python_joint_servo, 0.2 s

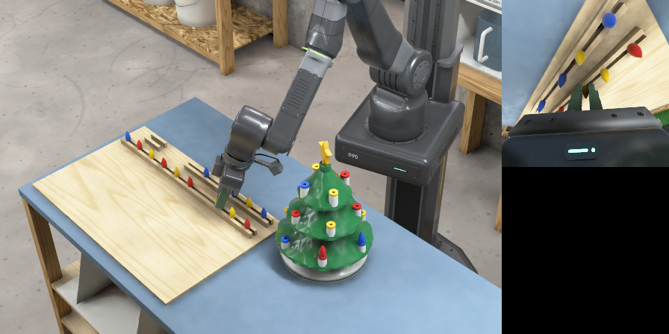R joints 12 43 94 -29 34 76, 560 -231 42, 14 -31 -94, 91 41 0, 12. Torso joints 479. Base. Camera 1756 582 1298, -67 -41 -63, -49 87 -4
arm.servo_j([0.216, 0.752, 1.635, -0.510, 0.601, 1.331])
arm.gripper.move(0.012)
torso.move(0.479)
base.move(0.000, 0.000, 0.000)

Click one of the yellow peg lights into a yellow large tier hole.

arm.servo_j([0.214, 0.729, 1.627, -0.489, 0.629, 1.308])
arm.gripper.move(0.000)
